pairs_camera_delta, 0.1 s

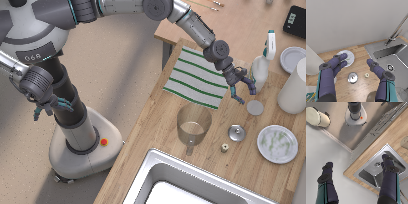R -278 29 1081, 0 44 90, 94 -31 15, 83, tips 0 -50 96, 8 49 97, -8 49 97. L 291 -17 1200, 59 79 17, -74 61 -29, 34, tips 0 23 96, 8 -22 97, -8 -22 97. Camera 1355, 0 -44 -90

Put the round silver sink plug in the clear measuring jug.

R: position x=+0 y=+9 z=+18 | L: position x=-1 y=+9 z=+18 grip=+1 thumb thumb_x=+0 thumb_y=+1 thumb_z=+0 index index_x=+0 index_y=+0 index_z=+0 middle middle_x=+0 middle_y=+0 middle_z=+0
